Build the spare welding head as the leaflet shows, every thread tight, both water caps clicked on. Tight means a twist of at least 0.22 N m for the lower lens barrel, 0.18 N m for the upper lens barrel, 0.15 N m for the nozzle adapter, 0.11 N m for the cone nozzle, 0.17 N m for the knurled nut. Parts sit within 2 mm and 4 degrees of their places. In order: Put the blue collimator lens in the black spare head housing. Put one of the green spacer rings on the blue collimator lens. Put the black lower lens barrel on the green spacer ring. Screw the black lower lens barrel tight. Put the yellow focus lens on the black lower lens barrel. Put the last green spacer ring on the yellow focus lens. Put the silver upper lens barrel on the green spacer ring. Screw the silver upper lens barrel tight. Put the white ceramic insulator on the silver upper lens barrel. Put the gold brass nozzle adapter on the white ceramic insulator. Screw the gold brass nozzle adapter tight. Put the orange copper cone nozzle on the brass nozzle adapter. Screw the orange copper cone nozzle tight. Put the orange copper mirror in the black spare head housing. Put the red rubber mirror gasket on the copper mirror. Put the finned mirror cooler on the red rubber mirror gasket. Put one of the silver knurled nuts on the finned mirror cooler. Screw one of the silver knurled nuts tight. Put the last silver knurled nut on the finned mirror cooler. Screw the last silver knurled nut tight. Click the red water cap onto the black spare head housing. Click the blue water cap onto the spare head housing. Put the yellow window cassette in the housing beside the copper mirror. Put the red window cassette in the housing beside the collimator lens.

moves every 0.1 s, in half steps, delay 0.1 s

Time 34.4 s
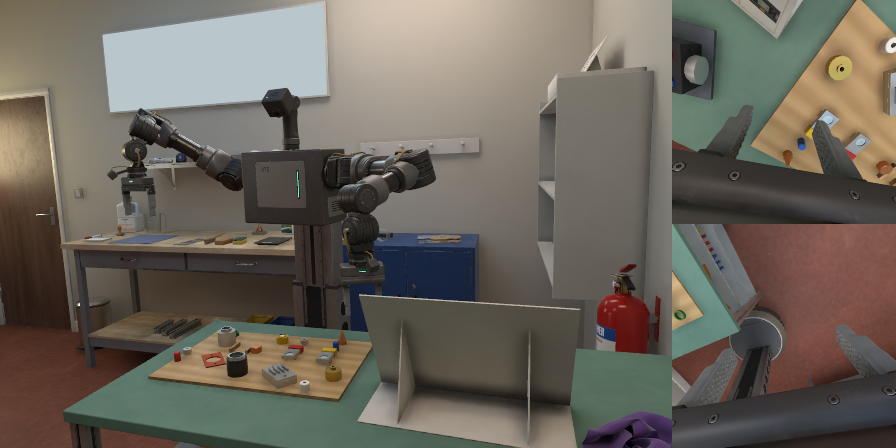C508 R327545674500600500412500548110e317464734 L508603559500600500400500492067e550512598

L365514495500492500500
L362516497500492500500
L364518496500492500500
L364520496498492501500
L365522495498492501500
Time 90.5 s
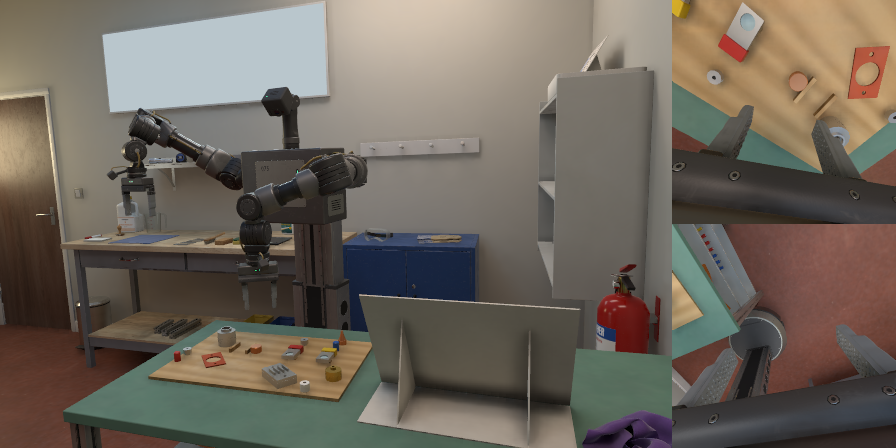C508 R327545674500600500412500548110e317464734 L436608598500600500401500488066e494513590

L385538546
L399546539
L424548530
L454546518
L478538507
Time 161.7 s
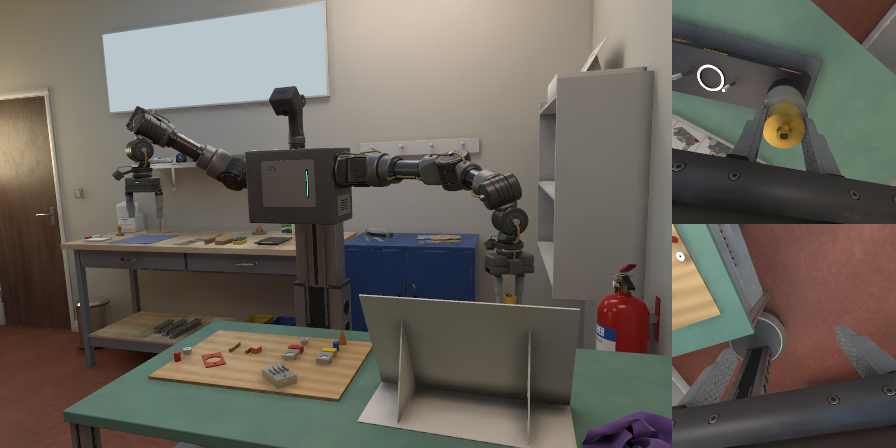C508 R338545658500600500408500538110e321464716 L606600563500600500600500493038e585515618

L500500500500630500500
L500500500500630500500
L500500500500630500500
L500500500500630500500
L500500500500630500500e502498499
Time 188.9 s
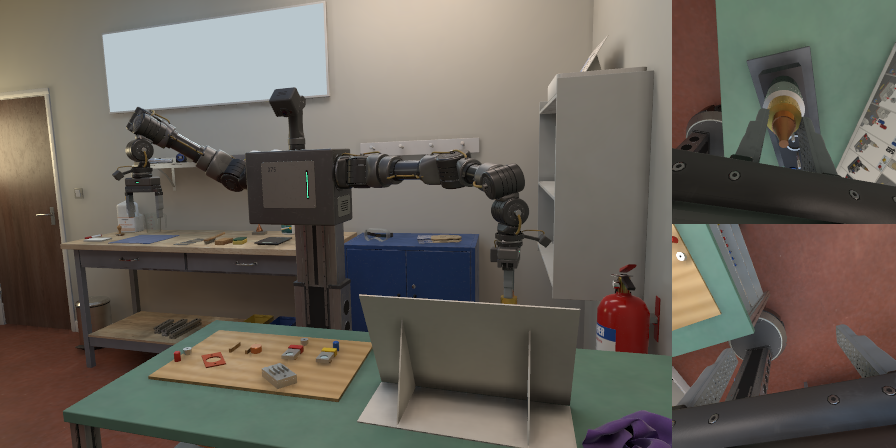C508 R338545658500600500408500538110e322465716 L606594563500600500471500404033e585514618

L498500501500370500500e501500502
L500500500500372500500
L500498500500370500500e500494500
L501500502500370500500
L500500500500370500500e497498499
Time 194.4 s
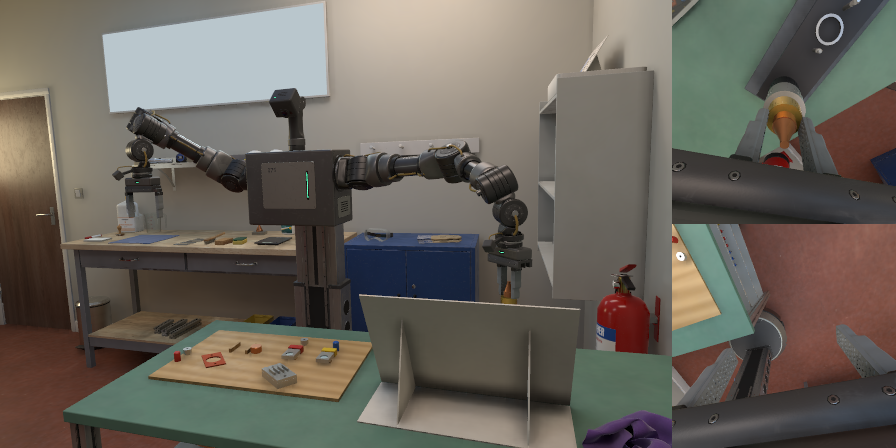C508 R338545658500600500408500538110e322465716 L606595563500600500458500591034e585508619

L501500502500388500500
L501500502500382500500
L500500500500382500500
L498500501500382500500
L498500501500380500500
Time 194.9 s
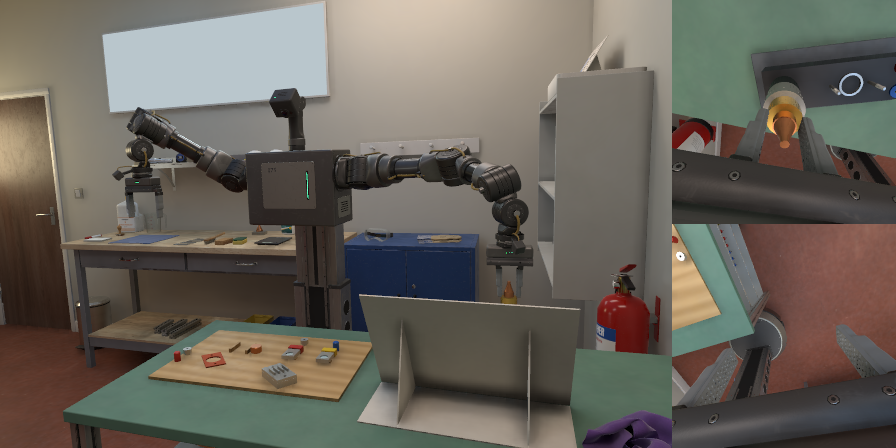C508 R338545658500600500408500538110e322465716 L606595563500600500402500520034e585511619

L500500500500382500500
L500498500500382500500
L500500500500384500500e499502498
L500500500500382500500
L500500500500382500500e499498498
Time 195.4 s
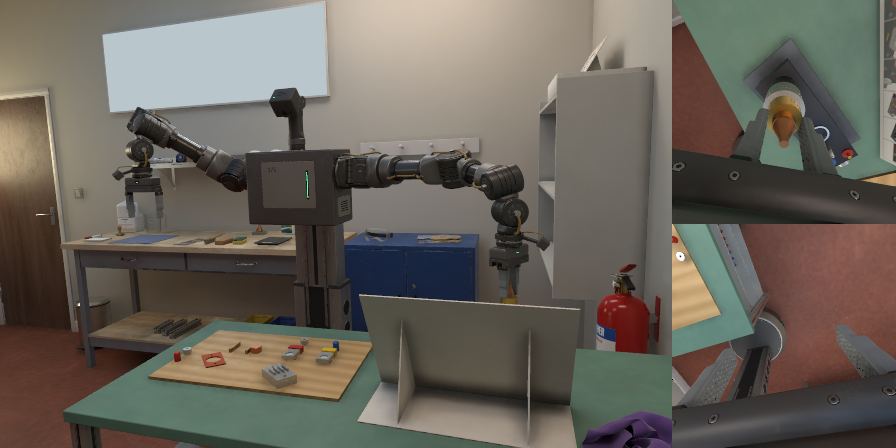C508 R338545658500600500408500538110e322465716 L606595563500600500430500429034e585514619

L498500501500382500500
L499498498500382500500e499496498
L500500500500382500500
L500498500500382500500e500494500
L499500503500382500500
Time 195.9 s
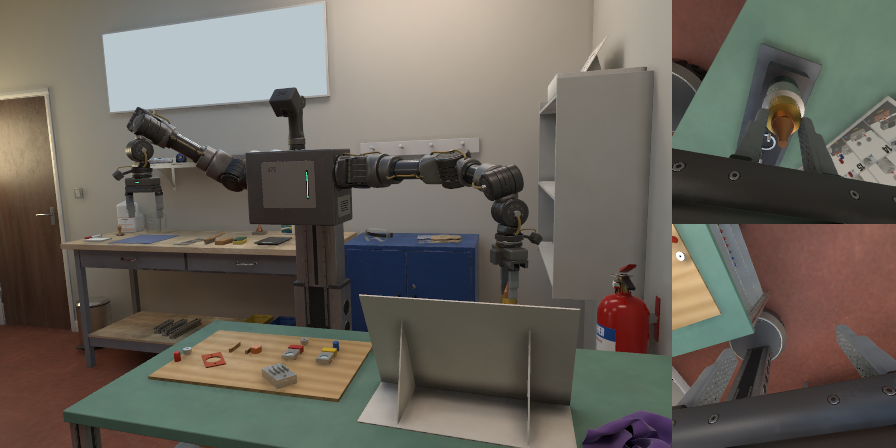C508 R338545658500600500408500538110e321465716 L606595563500600500523500403034e585513618

L498500501500388500466
L500500500500418500500e499500498
L500498500500454500500
L500498500500482500500
hold
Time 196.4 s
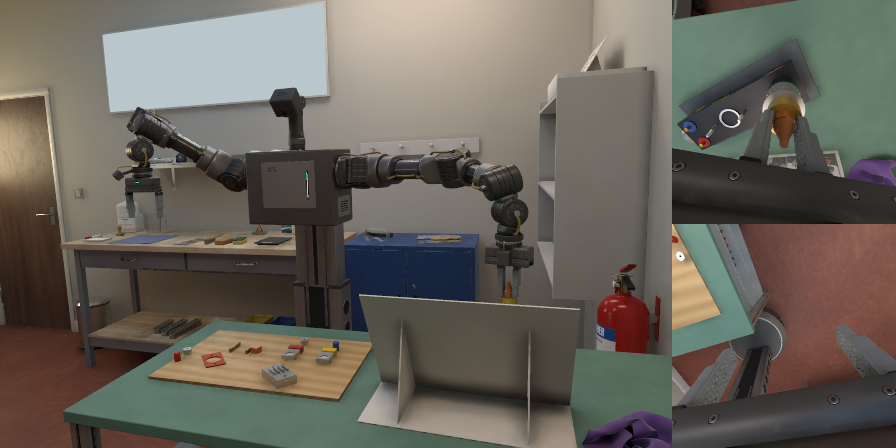C508 R338545658500600500408500538110e322465716 L606595563500600500579500439023e585513618

hold
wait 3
L500498500500544500500
L500500500500588500500
L500500500500616500500
L500498500500618500500
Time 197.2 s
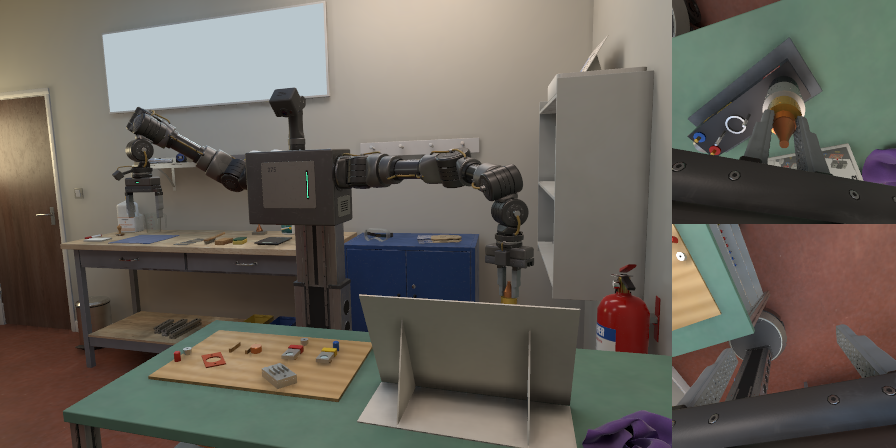C508 R338545658500600500408500538110e322465716 L606595563500600500561500421023e585513619

L500498500500620500500
L500500500500618500500
L500500500500616500500
L500500500500618500500
L500500500500620500500
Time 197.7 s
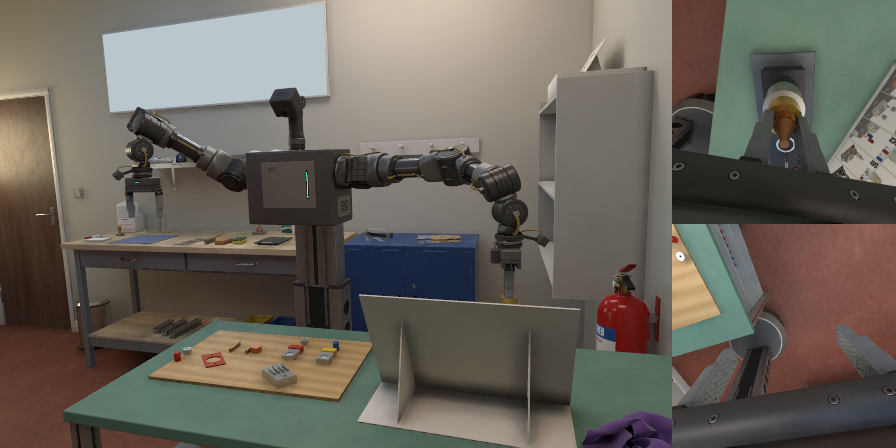C508 R338545658500600500408500538110e322465716 L606595563500600500468500405023e585511619

L500500500500618500500
L500500500500618500500
L500500500500614500500e499500498
L500500500500594500500
L500498500500574500500
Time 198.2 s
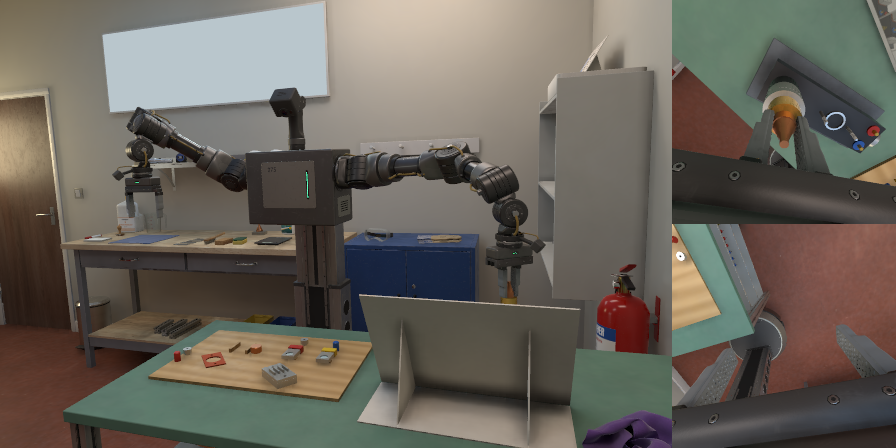C508 R338545658500600500408500538110e322465716 L606595563500600500403500475023e585509619

L500498500500560500500
L500498500500554500500e502504499
L500498500500538500500
hold
hold
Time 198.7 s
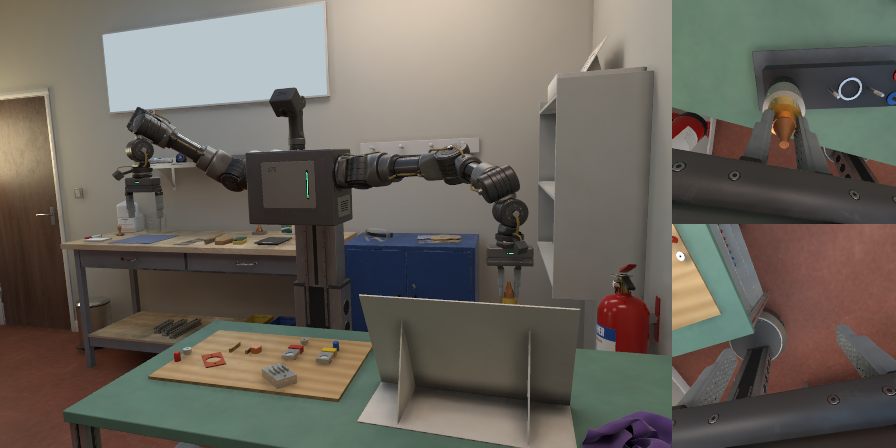C508 R338545658500600500408500538110e322465716 L606595563500600500403500525024e585510619

hold
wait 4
L500498500500510500500
L500498500500518500500
L498498501500518500500
L499498503
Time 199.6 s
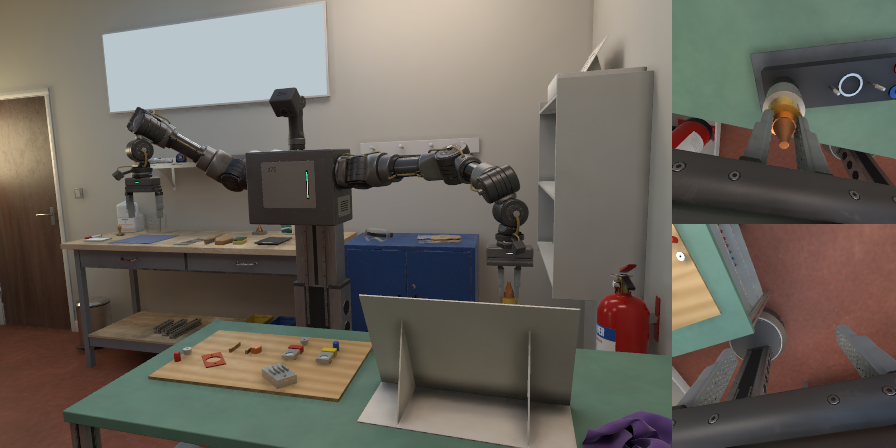C508 R338545658500600500408500538110e322465716 L606595563500600500405500531024e585510618

hold
hold
L501498502500500500510
hold
hold
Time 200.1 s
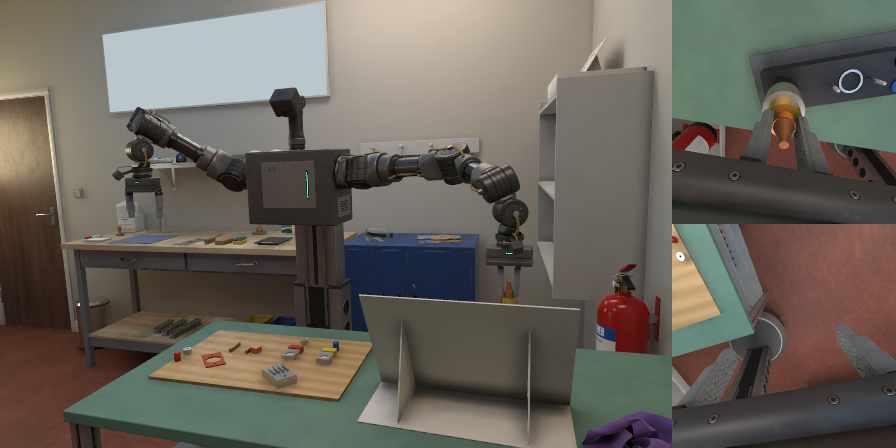C508 R338545658500600500408500538110e322465716 L606595563500600500406500535024e585510619

L498498501
L498490501
L500472500
L496448498500498500500
L489422498500494500500
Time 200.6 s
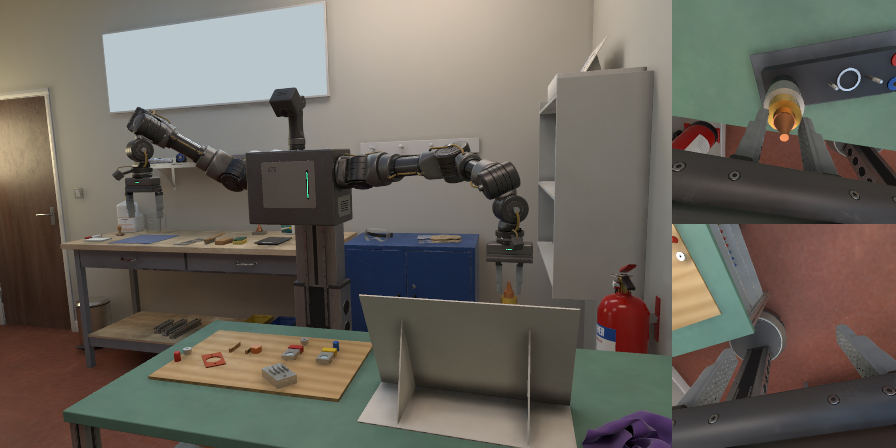C508 R338545658500600500408500538110e322465716 L606591563500600500406500535034e585509619

L466416496500490500500
L438426493500484500500
L413452487502482499500
L401476483502480499500
L394494481502478499500
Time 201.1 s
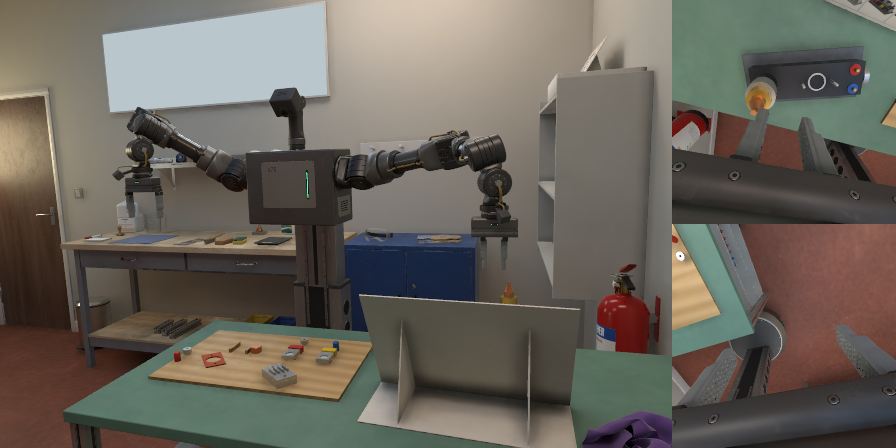C508 R338545658500600500408500538110e322465716 L593575561500600500403500524034e585500620

L394506481500476500500e479490483
L395514482501476502503
L396520484499476503500
L395524482499474503500
L395526482500472500500
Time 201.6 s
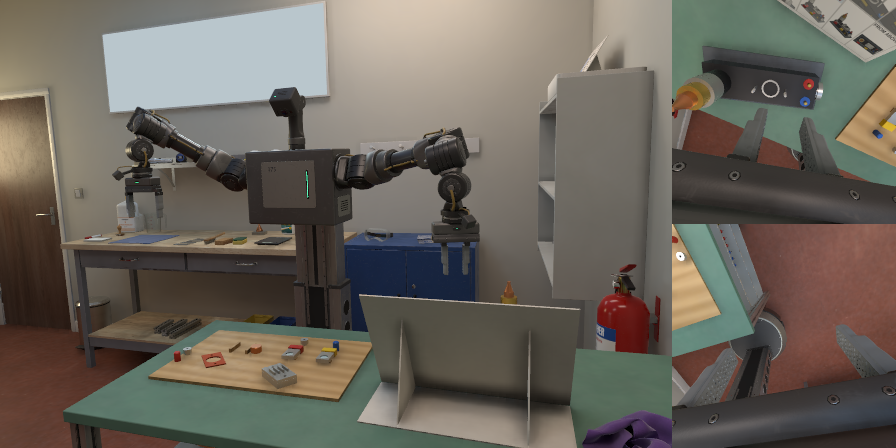C508 R338545658500600500408500538110e321465716 L567578556500600500400500504037e579498615

L396526484500472500500
L394528488500472500500
L397528493499470503503
L397528496499470503500
L397528500500470500500e450510471
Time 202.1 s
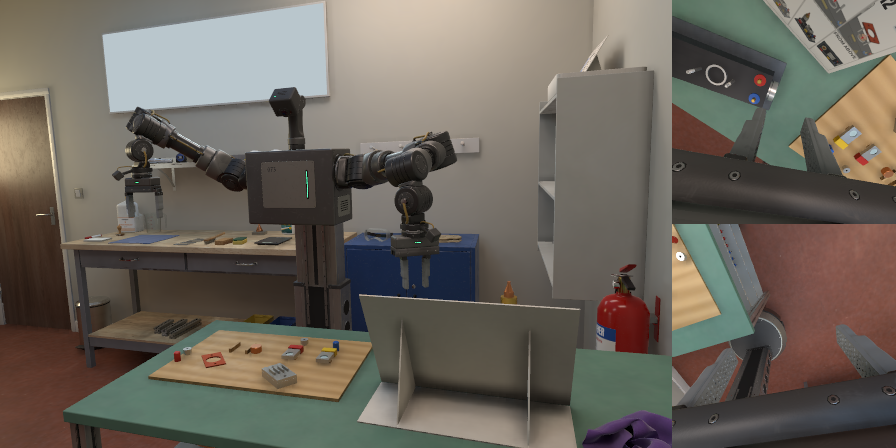C508 R338545658500600500408500538110e321465716 L542585553500600500402500480040e568501607

L395530504500470500500e444508469
L396530508500470500500
L398528512500468500500e442508473
L398528516500468500504e441504476
L399528521498468501500e440508477
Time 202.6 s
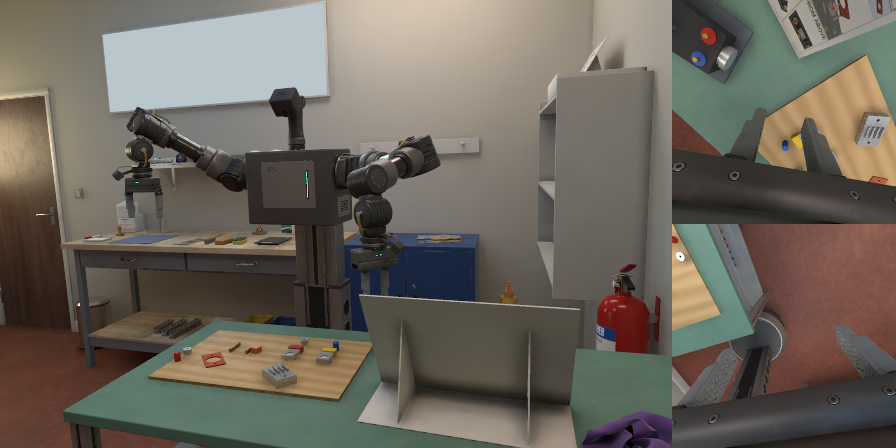C508 R338545658500600500408500538110e322465716 L517592555501600500411501455040e555503600

L399530525499470503505e441516479
L400530529501470502500
L399528532500470500506
L403528537500470500500
L402530540500470500500
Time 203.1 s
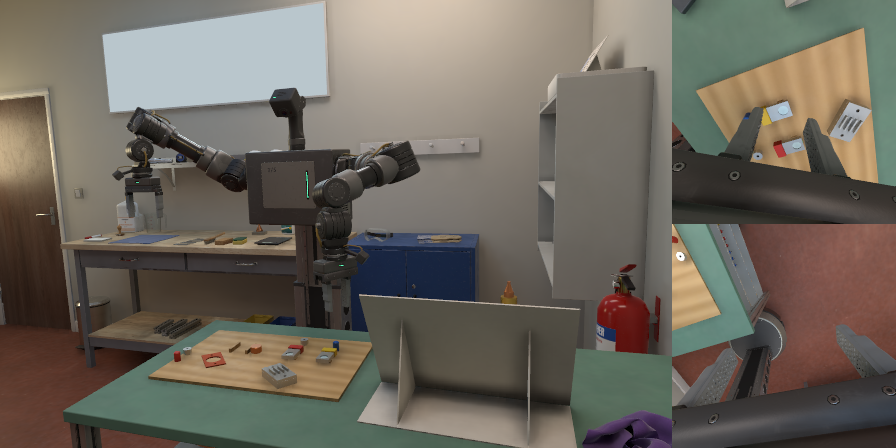C508 R338545658500600500408500538110e322465716 L492599561500600500425500434046e540507595

L407528544500470500500
L408528546500472500500
L407528548499472503500
L409530550501474502500e428522496
L411534551500474500500e420508497
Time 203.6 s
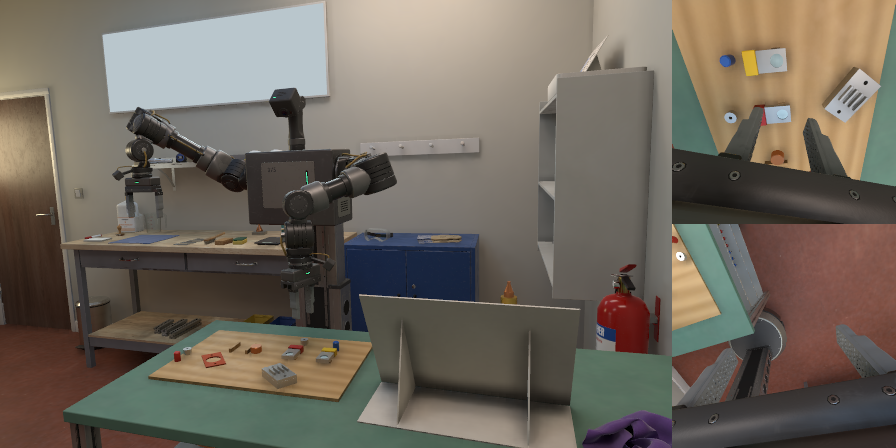C508 R338545658500600500408500538110e322465716 L469606572500600500444500417046e524514592

L412534548500476500500e416510502
L412538548500476500500e416526507
L414540547500478500500
L415548546500480500500
L425554542498480501500
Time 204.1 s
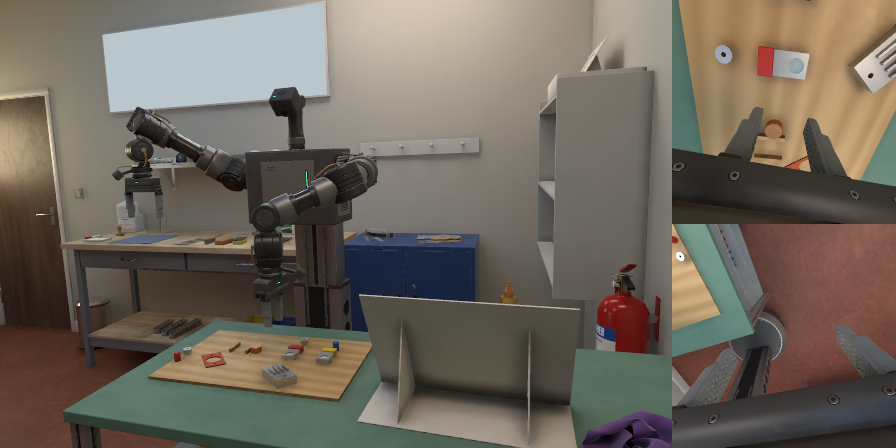C508 R338545658500600500408500538110e321465716 L448615584501600500461500408046e504519593

L435560535498482501500
L454556525498486501500
L474548515501492502500
L492532505
L498516501500498500500
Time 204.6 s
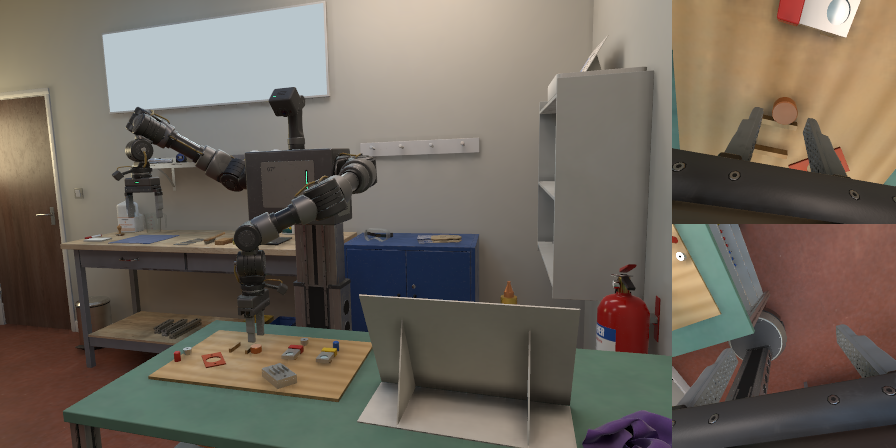C508 R338545658500600500408500538110e321465716 L436628591500600500472500404046e489531598

hold
hold
hold
L499510498
L499522496
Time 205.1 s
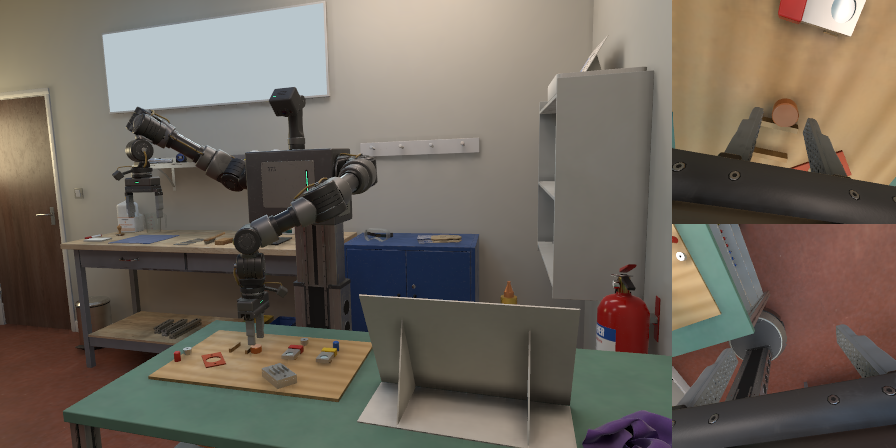C508 R338545658500600500408500538110e321465716 L435630591500600500473500404046e489532599

L501530497
L499526498
L500516500
hold
hold
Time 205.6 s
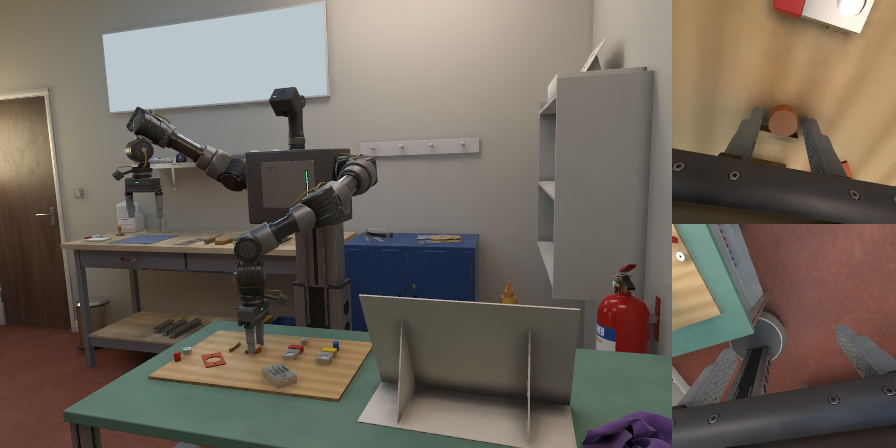C508 R338545658500600500408500538110e321465716 L435635590500600500473500404046e487536600

L501500502500500500460
L500500500500500500460
L500500500500500500460
L500498500500500500465
hold
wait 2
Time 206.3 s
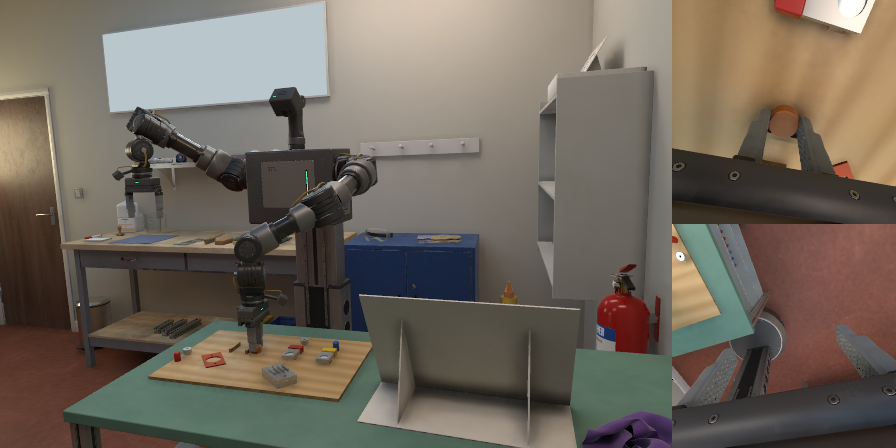C508 R338545658500600500408500538110e321465716 L435635590500600500473500404031e487536600

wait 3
L513486501
L532472501500502500500
L564456499e570460471
L593450499500504500500e594454468
L615444501500504500500e616450470
L628444502503506501500
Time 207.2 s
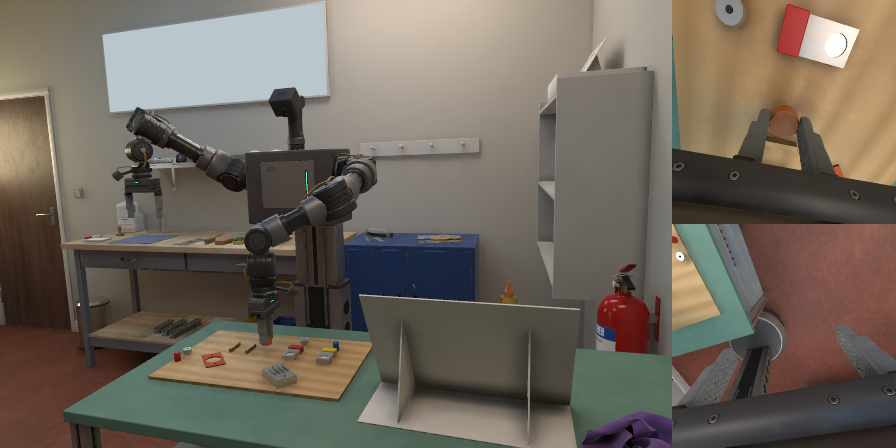C508 R338545658500600500408500538110e321465716 L446628590500600499472499404031e499530595

L631444500503506501500
L631446500502506499500
L629448500500506500500
Re501500502 L629448497500506500500e629456519
L632448493502508499500e630456527
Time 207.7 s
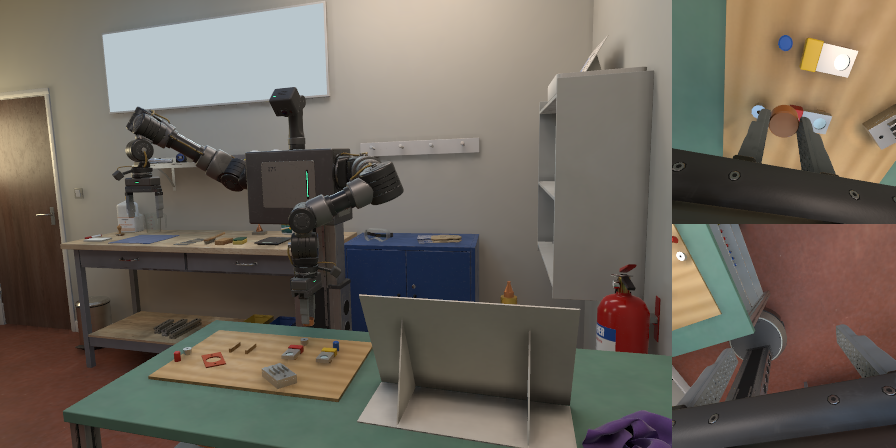C508 R338545658500600500408500538110e321465716 L477615590499600500467499406031e531519593

L629448490502508499500e622460537
L631448484502508499500e623464546
L629448478500508500500
L628448474499508498500e605464558
L626448470499506498500e591464560
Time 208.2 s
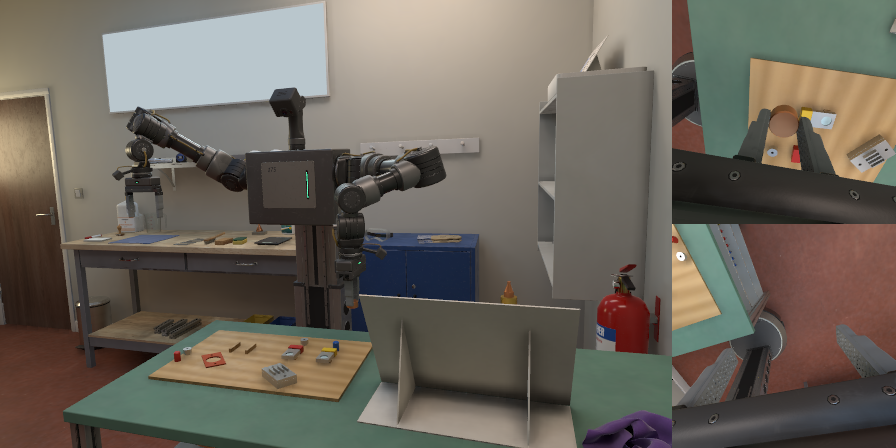C508 R338545658500600500408500538110e322465716 L508602587499600500461500408031e562510602

L625446464499506498500e583468561
L622448461502508499500e573482557
L622450456502508499500e559492550
L621454452500508500500e544486543
L623464446499506498500e531484532
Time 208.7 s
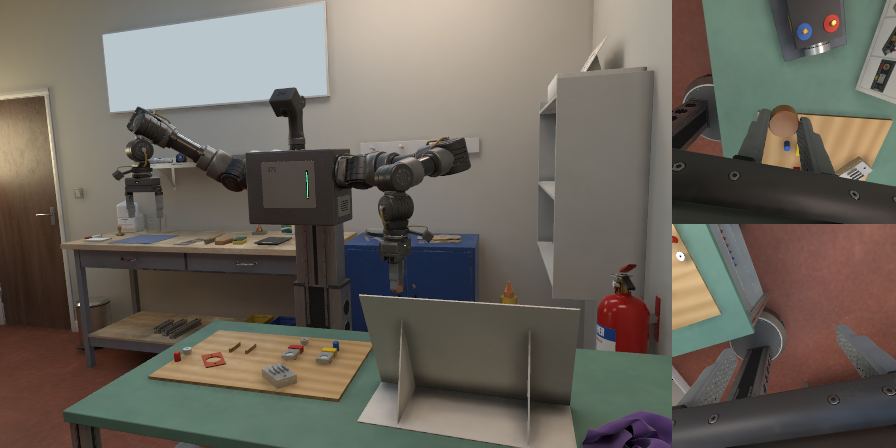C508 R338545658500600500408500538110e322465716 L539590578499600500455500411031e582504617

L624478445499506498500e518490520
L619510449499506498500e506504506
L610546452499506498500e499522496
L589584461498506497500
L564608470498506497500
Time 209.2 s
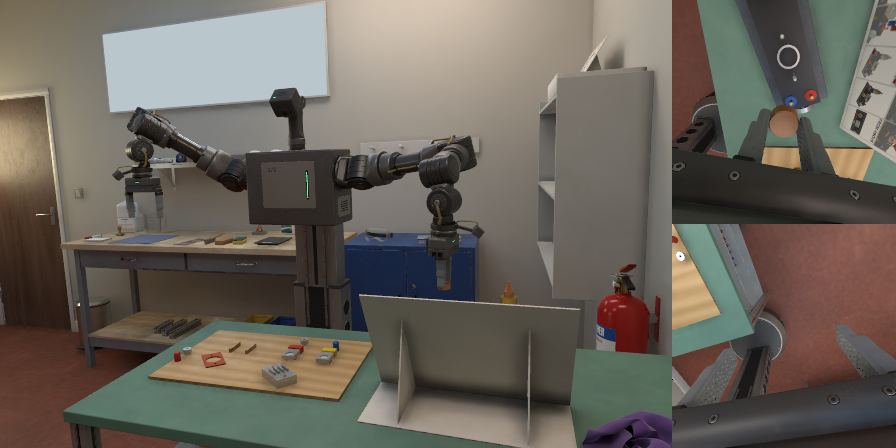C508 R338545658500600500408500538110e322465716 L568589566499600501450500413031e587504621

L537612483
Re500498500 L520600490499504498500e486556483
L505574497
L499552498
L497528499
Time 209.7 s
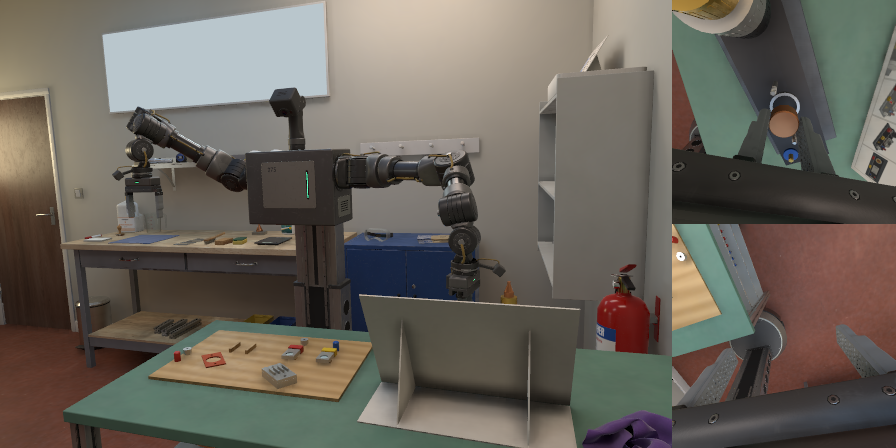C508 R338545658500600500408500538110e322465716 L577613562500600501447501415031e583516617

hold
hold
hold
L500502500
L500506500
L500508500
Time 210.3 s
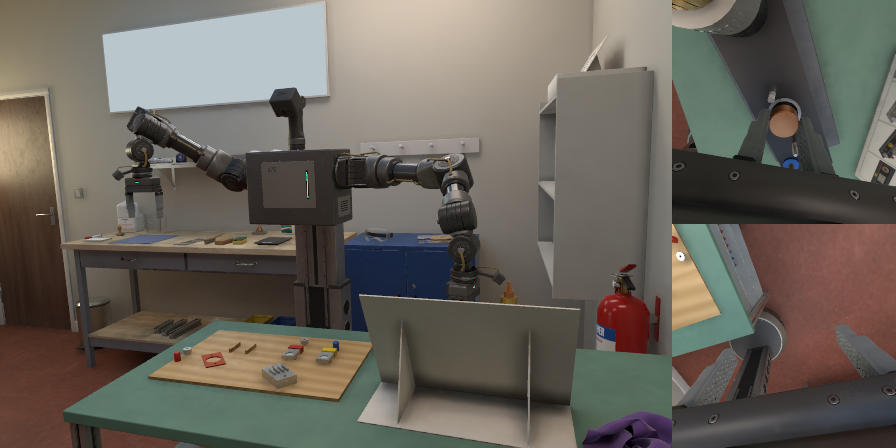C508 R338545658500600500408500538110e322465716 L577616562500600500447500415031e582518616

L500506500
L500504500
L498504501
L498508501
L500510500
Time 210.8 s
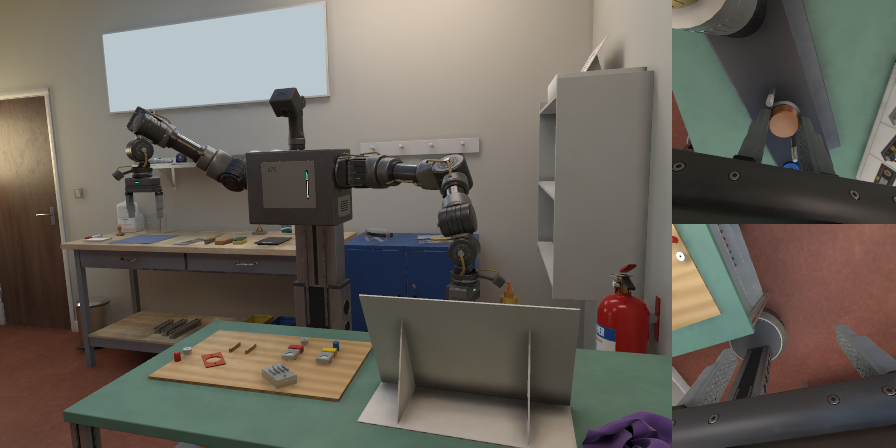C508 R338545658500600500408500538110e322465716 L577618562500600500447500415031e582519615

L500508500
hold
hold
hold
L501500502500500500511
hold
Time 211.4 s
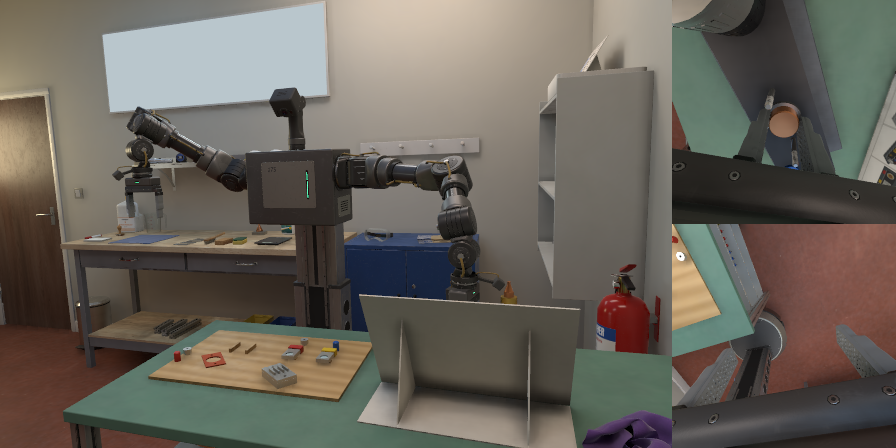C508 R338545658500600500408500538110e322465716 L577620562500600500447500415031e581520615

hold
L500500500
hold
hold
L500490500
L498472501
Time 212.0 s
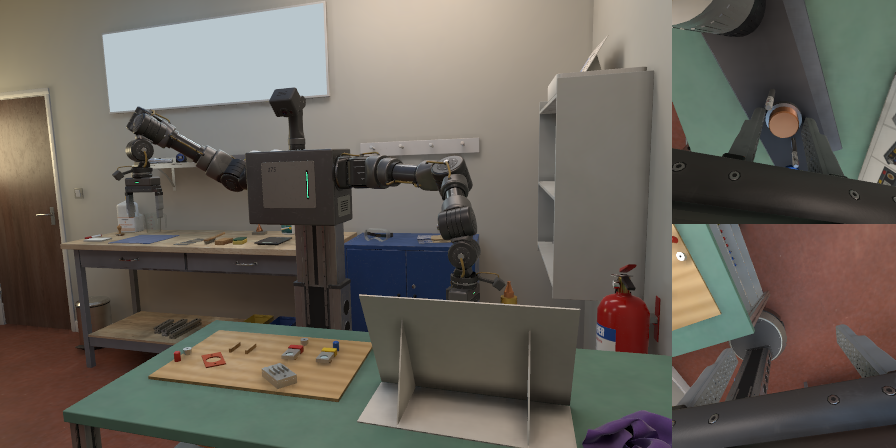C508 R338545658500600500408500538110e322465716 L577620562500600500447500415042e581520615

L490446499498502501500
L476422496500506500500
L447416489500508500500
L414428482500508500500
L387456476500510500500e452474462
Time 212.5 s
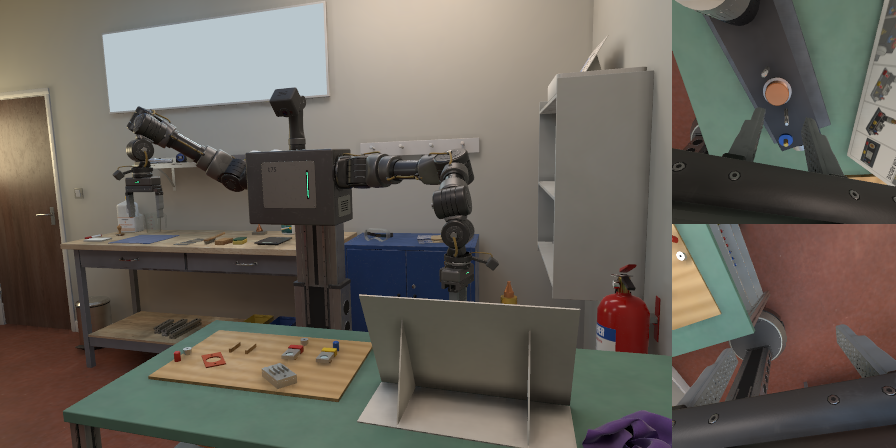C508 R338545658500600500408500538110e322465716 L571605561500600499444499417042e583514617

L374484472502512499500e437480451
L367502472502512499500
L366514478500512500500
L365518487501512502500
L366518496501514502500
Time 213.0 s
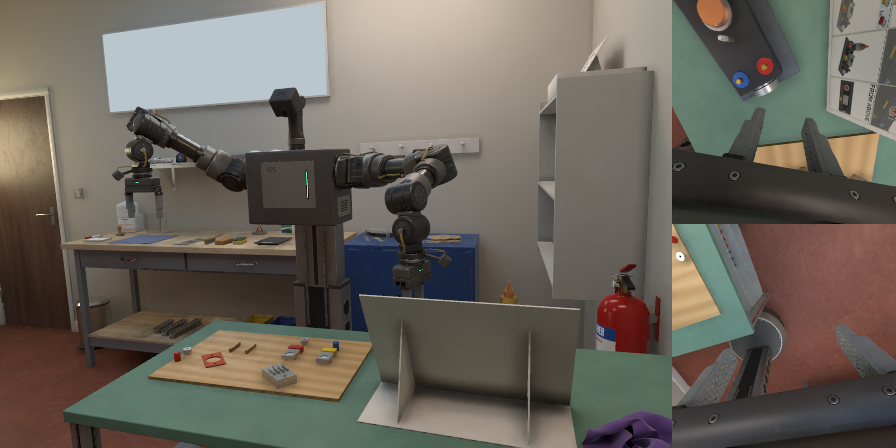C508 R338545658500600500408500538110e322465716 L540603555501600500436500423042e568510606

L366518506500514500500
L368520514500514500500
L368518521498514501500e425510473
L370518532498514501500e424504475
L372518538500514500500
